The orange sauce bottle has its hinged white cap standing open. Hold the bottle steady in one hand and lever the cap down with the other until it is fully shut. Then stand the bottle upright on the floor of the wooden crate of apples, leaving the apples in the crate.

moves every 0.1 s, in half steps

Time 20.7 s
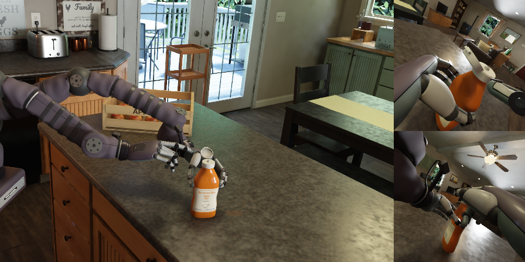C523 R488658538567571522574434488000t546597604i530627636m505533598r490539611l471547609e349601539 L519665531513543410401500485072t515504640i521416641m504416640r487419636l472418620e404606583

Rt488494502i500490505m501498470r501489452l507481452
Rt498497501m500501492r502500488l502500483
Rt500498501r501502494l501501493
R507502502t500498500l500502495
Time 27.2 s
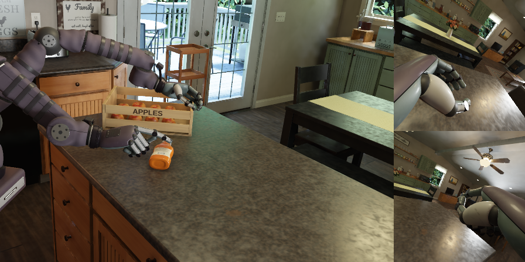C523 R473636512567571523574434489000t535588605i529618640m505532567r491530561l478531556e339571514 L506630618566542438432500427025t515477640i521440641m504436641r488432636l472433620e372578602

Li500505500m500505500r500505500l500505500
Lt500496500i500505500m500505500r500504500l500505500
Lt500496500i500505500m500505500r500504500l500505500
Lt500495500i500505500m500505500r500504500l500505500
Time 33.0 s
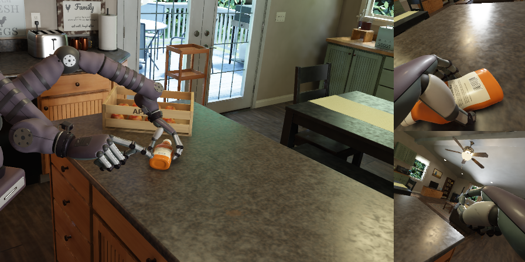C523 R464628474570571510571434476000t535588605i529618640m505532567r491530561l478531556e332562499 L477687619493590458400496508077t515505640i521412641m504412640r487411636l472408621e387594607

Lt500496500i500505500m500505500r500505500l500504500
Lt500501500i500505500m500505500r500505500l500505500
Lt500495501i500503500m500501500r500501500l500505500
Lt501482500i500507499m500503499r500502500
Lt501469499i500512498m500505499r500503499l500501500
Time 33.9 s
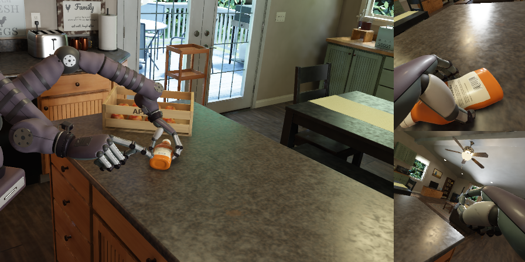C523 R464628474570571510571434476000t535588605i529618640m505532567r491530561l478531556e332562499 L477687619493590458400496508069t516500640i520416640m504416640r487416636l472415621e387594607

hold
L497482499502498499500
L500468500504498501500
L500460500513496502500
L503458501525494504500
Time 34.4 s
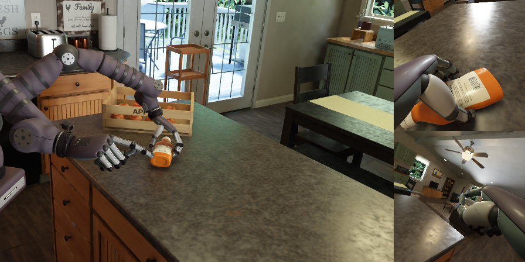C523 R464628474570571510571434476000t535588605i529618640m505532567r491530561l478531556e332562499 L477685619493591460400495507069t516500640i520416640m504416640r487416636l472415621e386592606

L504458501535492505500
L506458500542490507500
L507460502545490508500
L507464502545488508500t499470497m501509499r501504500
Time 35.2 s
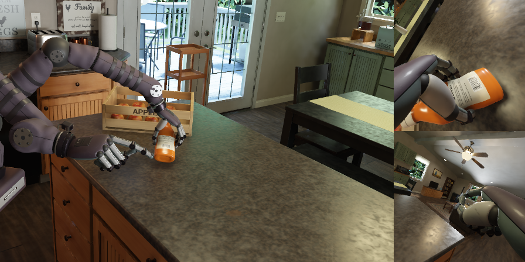C523 R464628474570571510571434476000t535588605i529618640m505532567r491530561l478531556e332563499 L479676622487599502401487490069t516500640i520416640m504416640r487416636l472415621e387582581

L508474504547490510500
L507476502547488510500t498470497i500516498
L509478503547488510500
L509480503549490509500
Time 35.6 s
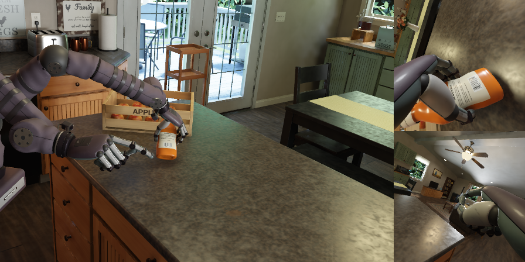C523 R464628474570571510571434476000t535588605i529618640m505532567r491530561l478531556e332563499 L480673624481595526403486480069t516500640i521416640m504416640r488416636l472415621e391584564

L509484503549490509500
L508486504547490510500
L508488504547488508500
L508490504547488508500
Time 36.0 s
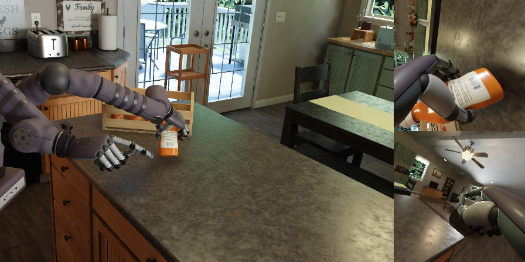C523 R464628474570571510571434476000t535588605i529618640m505532567r491530561l478531556e332563499 L482670627473582550406488470069t516500640i521416640m504416640r488416636l472415621e396594547

L508494504547490510500t497470497l501502500
L508498504547490510500
L508500506547490510500
L508504506545488508500
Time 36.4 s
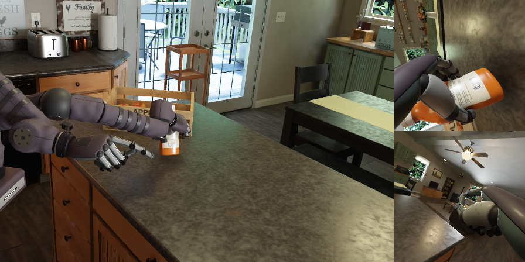C523 R464628474570571510571434476000t535588605i529618640m505532567r491530561l478531556e332563499 L483670629467568566408492462069t516500640i521416640m504416640r488416636l473415621e401610535

L508504506545488508500
L506506506543490509500
L504506505536492507500
L503504503529494505500
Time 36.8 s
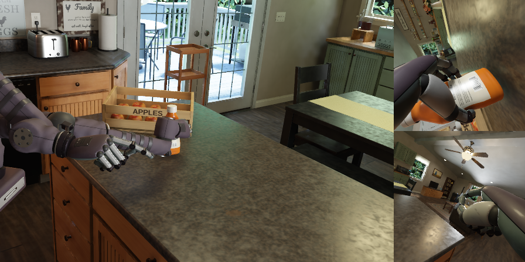C523 R464628474570571510571434476000t535588605i529618640m505532567r491530561l478531556e332563499 L484671631459547578411498455069t516500640i521416640m504416640r488416636l473415621e404627530

L501500502
L500498500
Lt496470497
hold
hold
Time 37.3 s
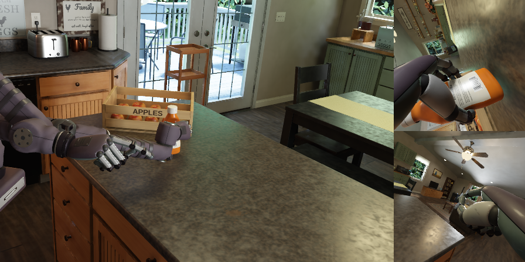C523 R464628474570571510571434476000t535588605i529618640m505532567r491530561l478531556e332563499 L484671631458543580411500454069t516500640i521416640m504416640r488416636l473415621e405632529

L497506497499500503500
L497516497497500503500
L497524497
L497522497499500503500
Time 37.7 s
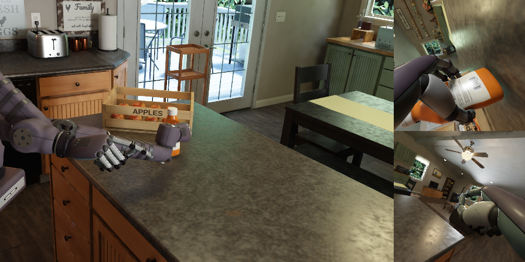C523 R464628474570571510571434476000t535588605i529618640m505532567r491530561l478531556e332563499 L484673631457543580411498454069t516500640i521416640m504416640r488416636l473415621e405633529

hold
L497504497
hold
hold
L497500499t497485499i500508499m500505499r500502500l500501500
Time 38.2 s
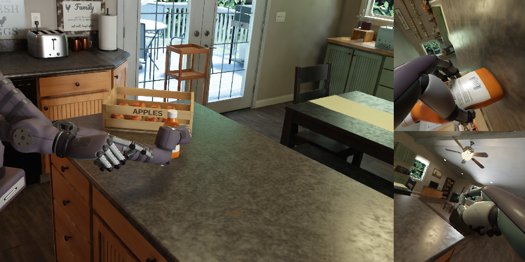C523 R464628474570571510571434476000t535588605i529618640m505532567r491530561l478531556e332563499 L484675631457543580411498454069t516500640i521416640m504416640r488416636l473415620e405634529

Lt500501500i500501500m500501500r500500501l500499500
Lt500502500i500498500m500498500r500498500l500498500
Lt500504500i500496500m500496500r500496500l500496500
Lt499510500i500490500m500489500r500490499l500489500
Lt499514499i500487500m500487500r500487500l500489500
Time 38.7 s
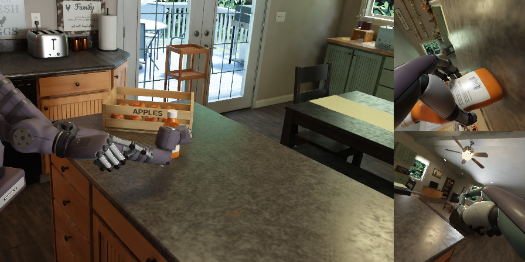C523 R464628474570571510571434476000t535588605i529618640m505532567r491530561l478531556e332563499 L484676631457543580411498454086t516509640i521407641m504407641r488408636l473406621e405634529

Lt499509500i500492500m500491500r500491500l500493500
Lt500503500m500497500l500497500
Lt500499500l500497500
hold
L501490491
L511480475
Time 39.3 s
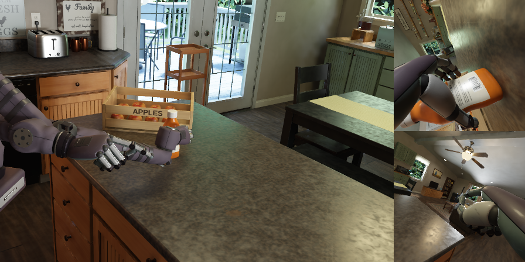C523 R464628474570571510571434476000t535588605i529618640m505532567r491530561l478531556e332563499 L484676630457543580411497454097t515514639i521402640m504402641r488402636l473399621e405634529

L520466460499500498500
L525452449497500497500
L524438452489500493500
L518426460479498486500
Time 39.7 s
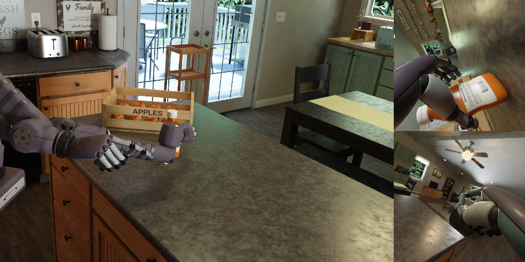C523 R464628474570571510571434476000t535588605i529618640m505532567r491530561l478531556e332563499 L488669623458545579411498454097t515514639i521402640m504402641r488402636l473399621e405630529

L513418470470498478500
L510412478464496474500e486410528
L505410484462498475500e483408533
L502410493461496473500
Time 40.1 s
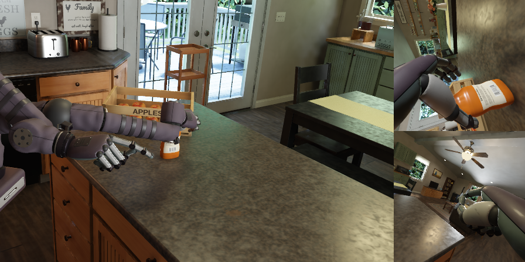C523 R464628474570571510571434476000t535588605i529618640m505532567r491530561l478531556e332562499 L491657618463563568412500453097t515514639i521402640m504402641r488402636l473399621e402616533

L496418501460496473500
L492432509460496473500
L488444515460498473500
L485454520461498473500
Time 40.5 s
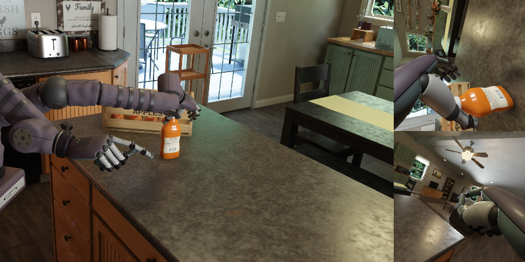C523 R464628474570571510571434476000t535588605i529618640m505532567r491530561l478531556e332562499 L491646618473582551413502451097t515514639i521402640m504402641r488402636l473399621e398601540

L484460522461498473500
L483464525461496473500
L480466528461496473500
L479468532461496473500
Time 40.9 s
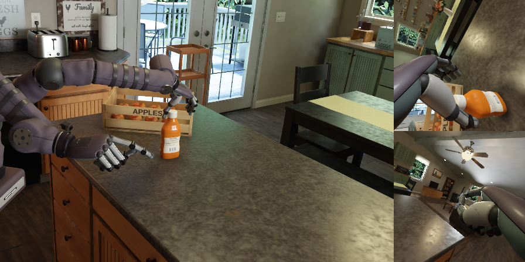C523 R464628474570571510571434476000t535588605i529618640m505532567r491530561l478531556e332562499 L489641621486594532414504449097t515514639i521402640m504402641r488402636l473399621e393589548

L478468535461496473500
L478470535461498473500
L476472535461498473500
L475476533460498473500
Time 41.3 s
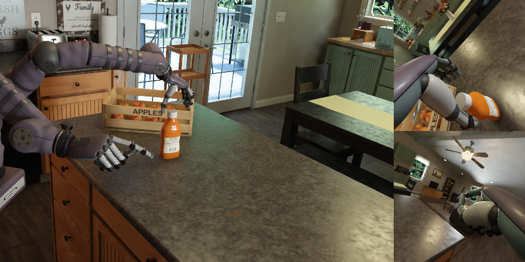C523 R464628474570571510571434476000t535588605i529618640m505532567r491530561l478531556e332562499 L487637626500599510416505446097t515514639i521402640m504402641r488402636l473399621e386580560

L473480534460496473500
L473484534460496473500
L473486534461496473500
L473490534461496473500
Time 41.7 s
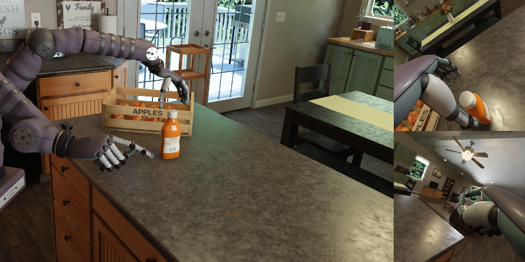C523 R464628474570571510571434476000t535588605i529618640m505532567r491530561l478531556e332562499 L484635630513599490417505444097t515514639i521402640m504402641r488402636l473399621e378573573

L471494535461496473500
L471498535461496473500
L470500535461498473500
L470504535461498473500
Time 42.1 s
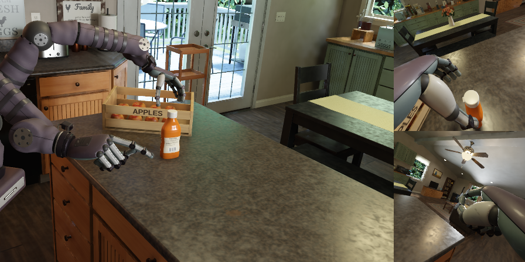C523 R464628474570571510571434476000t535588605i529618640m505532567r491530561l478531556e332563499 L481634635527591470419504441097t515514639i521402640m504402641r488402636l473399621e370570586

L467506534461496473500
L467510534461496473500
L467512534461496473500
L469514533461496473500
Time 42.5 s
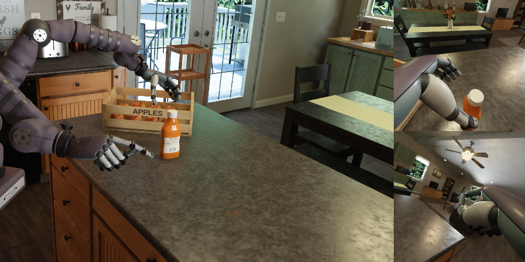C523 R464628474570571510571434476000t535588605i529618640m505532567r491530561l478531556e332562499 L476635641542575450421503438097t515514639i521402640m504402641r488402636l473399621e365571598

L469514533461498473500
L470514531461498473500
L471512528465498476500
L478510522470498480500
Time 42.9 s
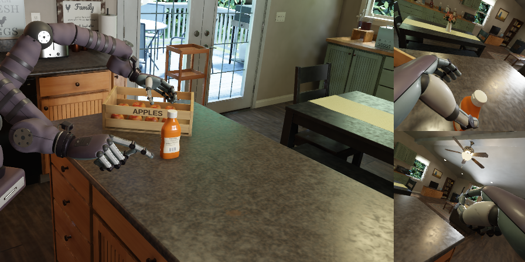C523 R464628474570571510571434476000t535588605i529618640m505532567r491530561l478531556e332562499 L472637645553556436422501437097t515514639i521402640m504402641r488402636l473399621e363574606

L484506516480498485500
hold
hold
hold
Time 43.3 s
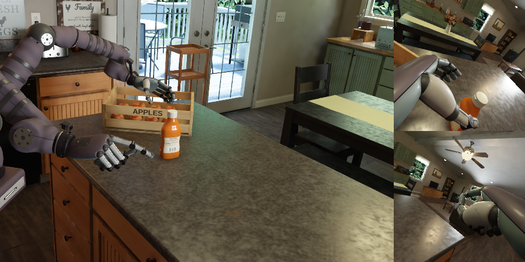C523 R464628474570571510571434476000t535588605i529618640m505532567r491530561l478531556e332562499 L471637647556547432423500436097t515514639i521402640m504402641r488402636l473399621e364576609

hold
L501504491t500493500i500506500m500506500r500505500l500506500
L510508484t500487500i500512500m500512500r500511500l500512500
L518514473t500487500i500512500m500512500r500511500l500512500
L524518465t500488500i500512500m500512500r500512500l500511500
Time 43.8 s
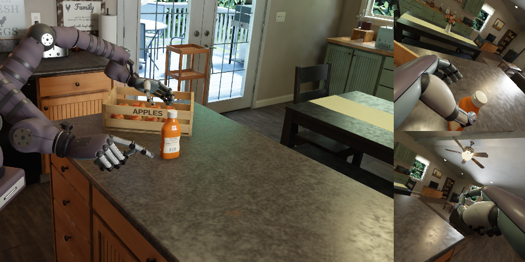C523 R464628474570571510571434476000t535588605i529618640m505532567r491530561l478531556e332563499 L472639646556547432423500436074t516502640i521413640m504413641r488412636l473410621e364576609

L529522461t500494500i500502500m500503500r500507500l500505500
L529524461500500500500t500493501i500504500m500502500r500506500l500505500
L527524461t500499500i500505500m500505500r500504500l500504500
L524522465t500499500i500505500m500505500r500504500l500504500e522508491
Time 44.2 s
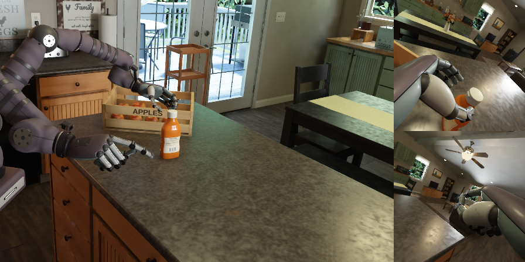C523 R464628474570571510571434476000t535588605i529618640m505532567r491530561l478531556e332563499 L477643640556547432423500436062t515495640i521418641m504417641r488420636l473417621e367577608

L522518465t499500500i500504500m500505500
L522516470t499498500
L520514472t500491499i500506499m500503499
L516512478t500498500i500501500m500501500
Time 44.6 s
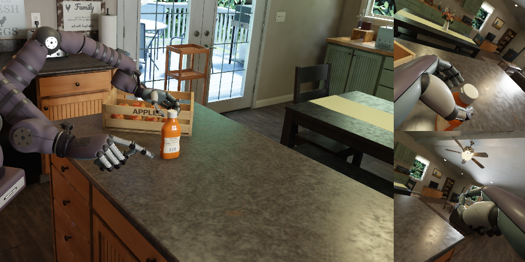C523 R464628474570571510571434476000t535588605i529618640m505532567r491530561l478531556e332563499 L481646634556547432423500436052t515492640i521425640m504424640r488423636l473420621e369578606

Lt500493500i500504500m500502500
L503502491t500503500i500497500m500499500
Lt500503500i500498500
hold
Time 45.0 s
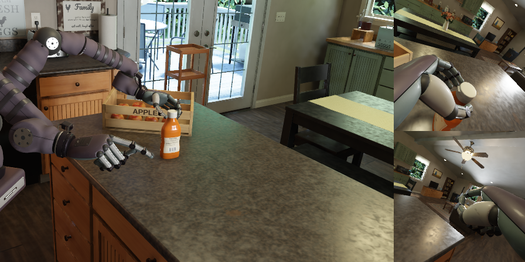C523 R464628474570571510571434476000t535588605i529618640m505532567r491530561l478531556e332563499 L483648633556547432423500436051t515491640i521424640m504424640r488423636l473420621e370579606

hold
Lt500495500i500504500m500504500r500506500l500505500
hold
Li500505500m500504500r500506500l500505500
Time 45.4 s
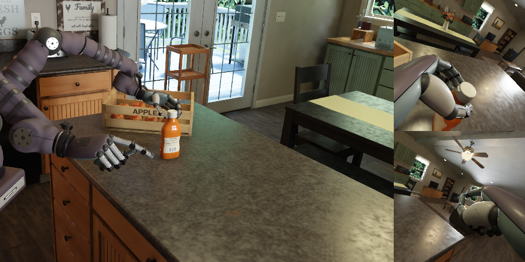C523 R464628474570571510571434476000t535588605i529618640m505532567r491530561l478531556e332563499 L483648633556547432423500436046t515489640i521427640m504427640r488427636l473424621e370579606

Li500504500m500504500r500506500l500505500
Li500504500m500504500r500506500l500505500
Lt500499500i500504500m500504500r500506500l500505500
Lt500496500i500504501m500504501r500506500l500505500
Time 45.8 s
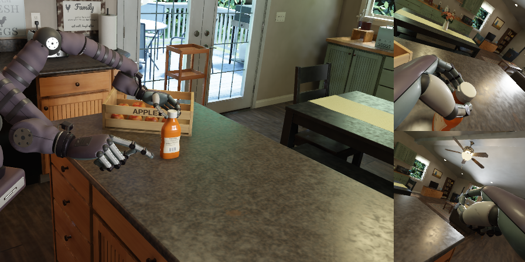C523 R464628474570571510571434476000t535588605i529618640m505532567r491530561l478531556e332563499 L483648633556547432423500436039t515487640i521433640m504432640r488435636l473430621e370579606

Lt500495500i500504501m500504501r500506500l500505500
Lt500500499i500505500m500505500r500500499l500505500
Li500501499m500506499r500500499l500505500
Lm500506500l500505500
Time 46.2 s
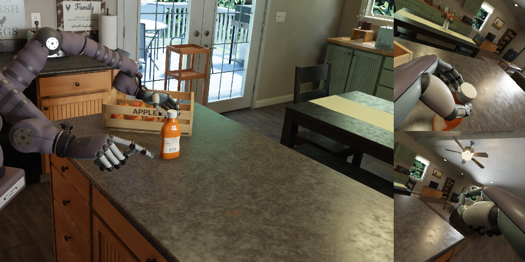C523 R464628474570571510571434476000t535588605i529618640m505532567r491530561l478531556e332563499 L483648633556547432423500436036t515487639i521435641m504437641r488436636l473436621e370579606

Lt500492500i500504499m500501500r500501500
Lt501481498i499511498m500504498r500502499
Lt502471494i499516495m500507496r500503499
Lt502471493i499518494m500510495r500503499
Lt502471492i499519493m500512495l500502500
Lt502471493
hold
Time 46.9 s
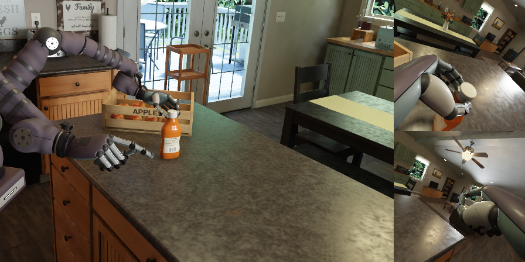C523 R464628474570571510571434476000t535588605i529618640m505532567r491530561l478531556e332563499 L483648633556547432423500436032t515484640i522436641m505436641r487438635l473441621e370579606

Lm500511496
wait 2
L498478501
L499458503
L498440507
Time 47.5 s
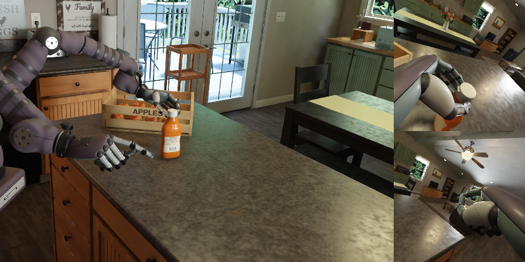C523 R464628474570571510571434476000t535588605i529618640m505532567r491530561l478531556e332563499 L483646633556547432423500436032t513484639i521436641m504436641r487439635l473441621e370578606

L498432507
L496446506
Lt505471493i498519493r500501500
hold
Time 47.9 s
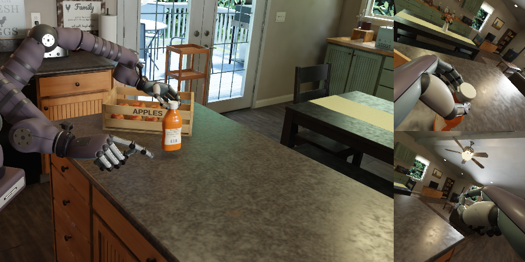C523 R464628474570571510571434476000t535588605i529618640m505532567r491530561l478531556e332563499 L483638634556547432423500436032t513484639i521436641m504437641r487440635l473441621e368576605

hold
Lm500510496r500502500
hold
L496488508499498498500
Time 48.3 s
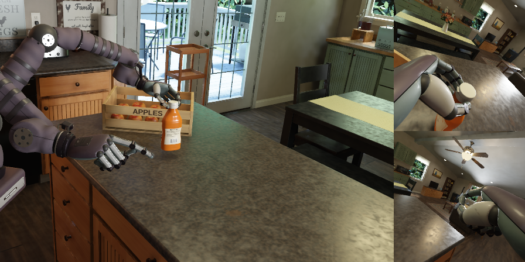C523 R464628474570571510571434476000t535588605i529618640m505532567r491530561l478531556e332563499 L483638634556547432423500436032t514484640i520436641m504437641r487440635l473441621e367576605

L497478524499490498500
L499460549500480500500
L501442571500470500500
L502428590500462500500
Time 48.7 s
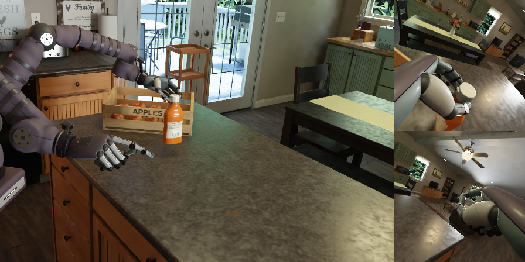C523 R464628474570571510571434476000t535588605i529618640m505532567r491530561l478531556e332563499 L484632643563547439430500428032t514484640i520436641m504437641r487441635l473441621e366575604

L502422601500458500500
L503418604500456500500
L504418606500454500500
L506418606499454498500t505470492i500520493m500509497r501502500
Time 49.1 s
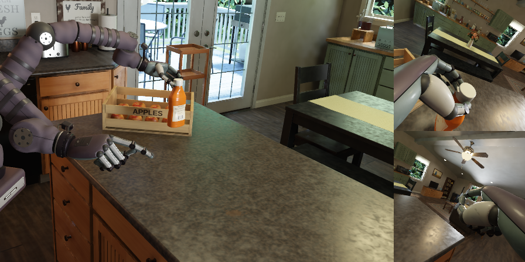C523 R464628474570571510571434476000t535588605i529618640m505532567r491530561l478531556e332563499 L486620661576547456450499413032t514484640i520436641m504437641r487441635l473441621e366574602

L506420608501454497500
L507426609502454499500
L507436611502452499500e573538474
L507450609500452500500e585552478
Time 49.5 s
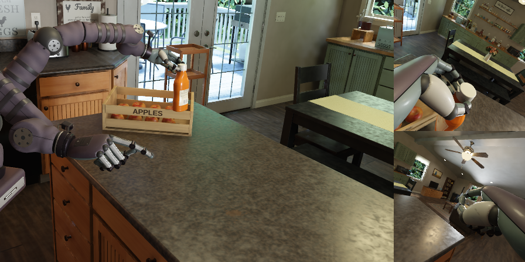C523 R464628474570571510571434476000t535588605i529618640m505532567r491530561l478531556e332563499 L488609681585547477474500403032t515484639i521436641m504437641r488441636l473441621e373577599

L507464605501452497500e590566485
L509476604501452497500e590582498
L507488605502452499500
L509496604502452499500
